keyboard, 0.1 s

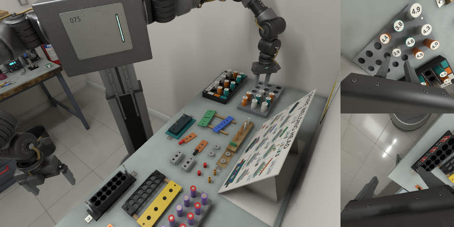R -460 570 353, 0 100 0, 97 0 25, 110. L 411 608 898, 0 100 0, -100 0 2, 38. Base. Camera 713, -7 64 76, 99 12 0

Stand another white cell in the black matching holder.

L> d1 f13 s1
